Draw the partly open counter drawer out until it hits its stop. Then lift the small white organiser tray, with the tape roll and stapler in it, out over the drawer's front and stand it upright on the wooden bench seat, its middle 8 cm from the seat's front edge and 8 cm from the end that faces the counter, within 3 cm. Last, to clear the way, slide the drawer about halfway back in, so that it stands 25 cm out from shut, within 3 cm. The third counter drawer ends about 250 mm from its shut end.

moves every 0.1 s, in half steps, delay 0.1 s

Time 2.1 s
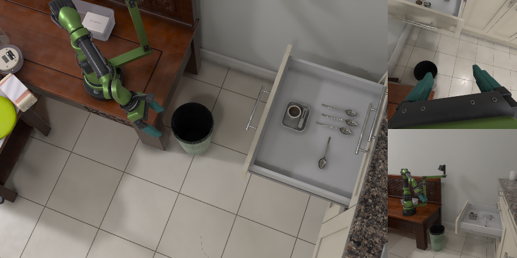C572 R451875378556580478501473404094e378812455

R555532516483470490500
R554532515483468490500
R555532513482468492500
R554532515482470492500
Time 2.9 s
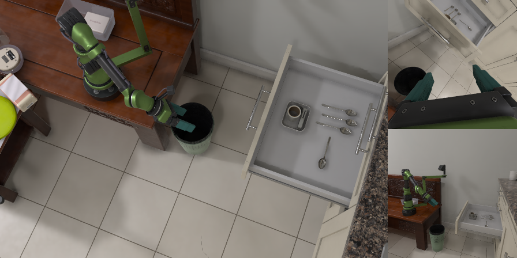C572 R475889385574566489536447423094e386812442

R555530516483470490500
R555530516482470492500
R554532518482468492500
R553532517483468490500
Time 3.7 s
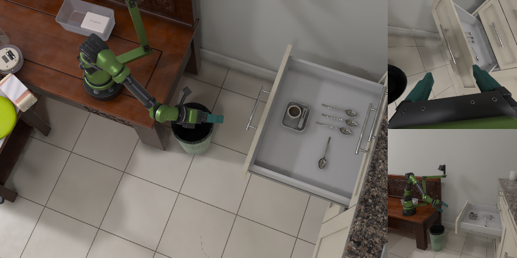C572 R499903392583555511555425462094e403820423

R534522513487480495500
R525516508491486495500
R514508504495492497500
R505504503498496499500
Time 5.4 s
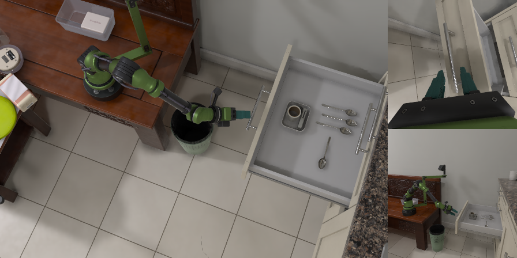C572 R529922401582555516557421477038e427839412

R534522506
R526516503
R513508501
R504502500
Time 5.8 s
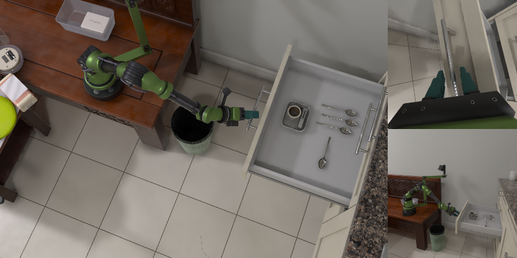C572 R537927403582555516557421476038e433845412

hold
R500500500500500500462
hold
hold
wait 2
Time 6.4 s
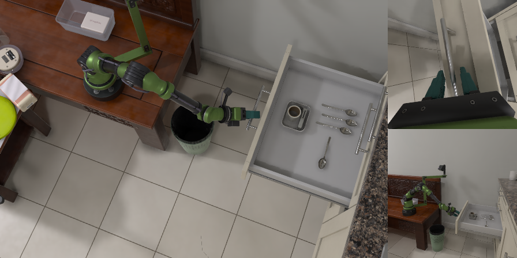C572 R537927403582555516557421477034e433846412

hold
hold
hold
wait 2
R482502508
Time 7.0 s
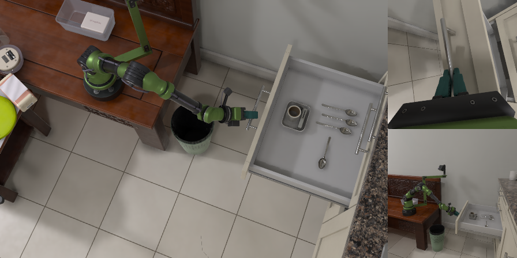C572 R537927403582555516557421477012e433846412

R463502516
R442500524
R433500528
R436502527
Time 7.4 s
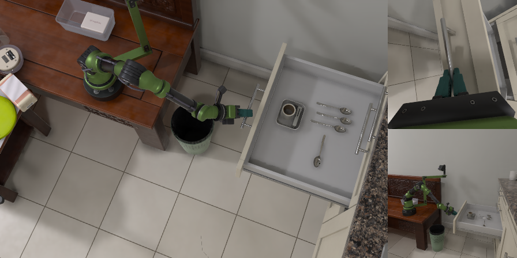C572 R530927406582554515557421478012e429841412

R449502524
R462502517
R473502514
R486502508
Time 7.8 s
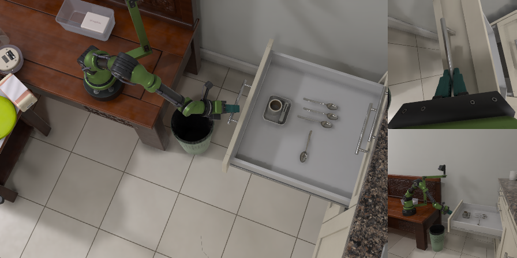C572 R519927410582554515557421478012e424835415

hold
R494502506
hold
R494502506502500501519
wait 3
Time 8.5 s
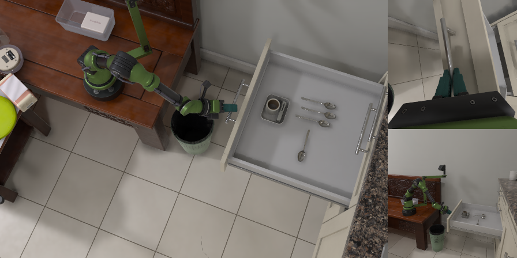C572 R517927411583554515557421478012e424834415

hold
hold
R501498498
hold
hold
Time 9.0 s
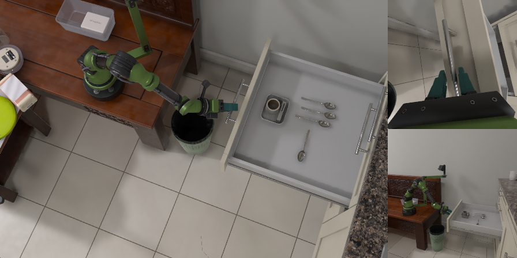C572 R517927411582555516557421477031e424834415

hold
R488492497
R474478497
R469456494500496504500
R473436491499490509500
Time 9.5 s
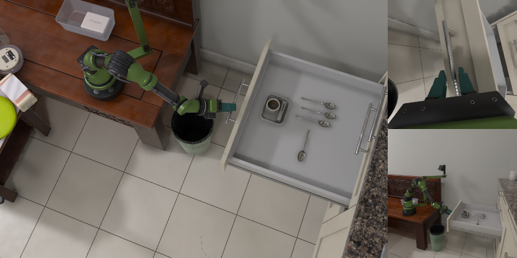C572 R514925411582555515557421477031e421832416

R489424487498486511500e462464529
R506420490499486513500e481472540
R519426488503496518500
R525438480510512519500
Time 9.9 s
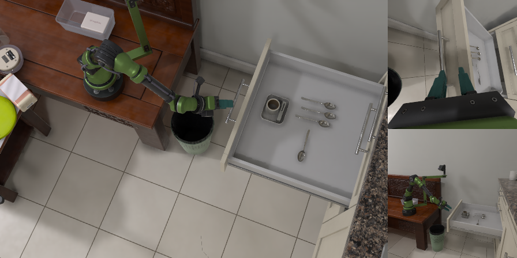C572 R511910409576561522564425483031e414825421

R530458480515522518500
R530474480517526515500
R527486481516530512500
R526490483516532512500
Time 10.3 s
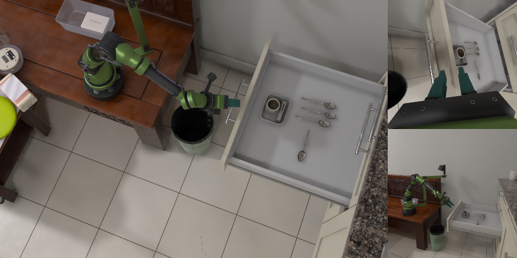C572 R517900405570569519570437468031e416824427

R525494485517530510500
R523496484516530509500
R523500484516532509500
R522500485516532509500
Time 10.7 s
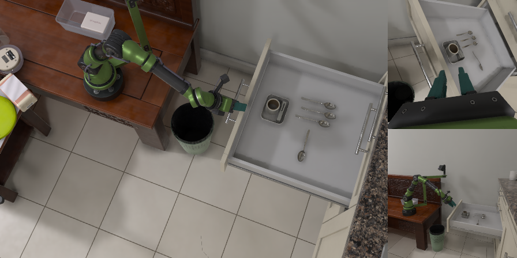C572 R523898401568572511565448445031e421826430

R522500485516532509500
R522502485515530511500
R522502485515530511500
R521500484516532509500
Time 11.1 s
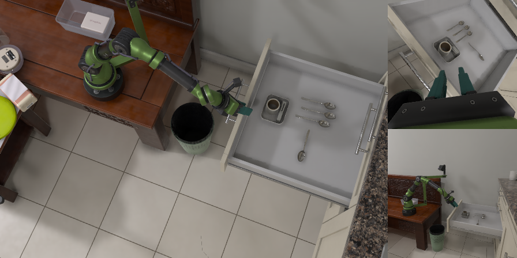C572 R528898398564577504553460426031e428830433

R520500486514532508500
R521502487514530508500e527524502
R521502487514528508500e523524493
R518502485514528508500e523524493
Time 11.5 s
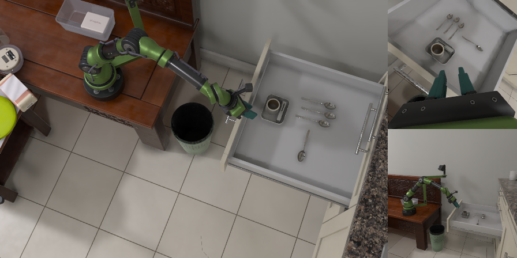C572 R532898395559581499537472411031e434835435

R514500492510522506500
R509500496507514504500
R505500496503508502500
hold
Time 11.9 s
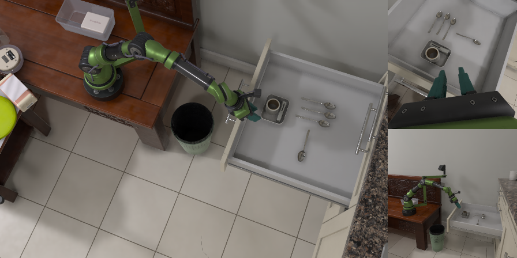C572 R535898393554584496523481405031e438839434

hold
R503504502503504499500
R508512502506510501500
R511520504508516502500e510514494
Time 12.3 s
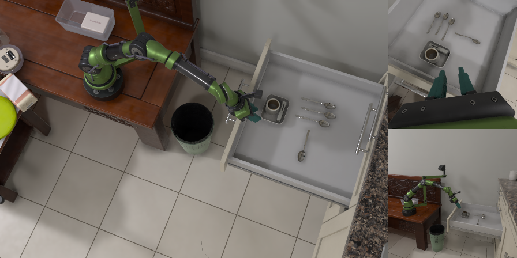C572 R536899392554584496520482404031e439840434

R513526505512522503500
R518528506515526502500
R518534508515528502500
R520534509515530502500e518528497
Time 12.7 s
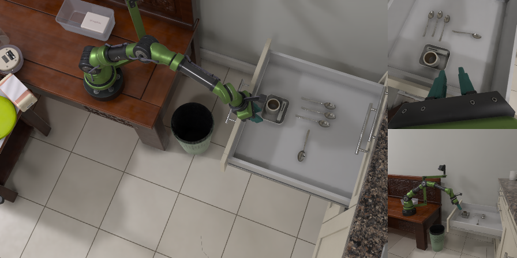C572 R539904393552585495505491401031e442844434

R520534509517530503500
R519534507517530503500
R518534508516528505500
R517532507514526504500
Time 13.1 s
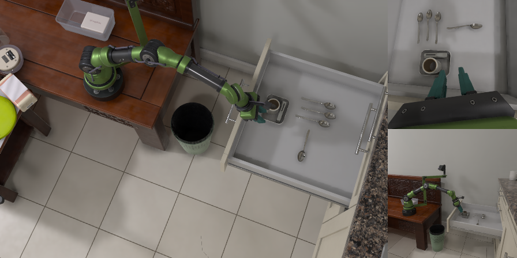C572 R543912395549587494483503402031e446851434

R515528506512522503500
R511520504509516501500
R508512502507512500500
hold
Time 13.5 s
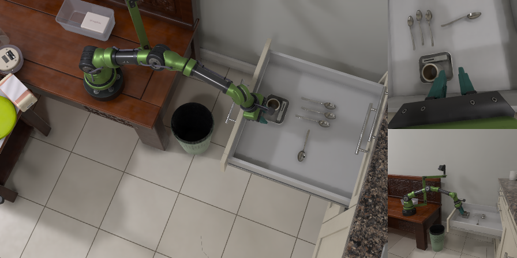C572 R546918397546589495467512406031e450858433

R500502500500502500500
hold
hold
R507514500
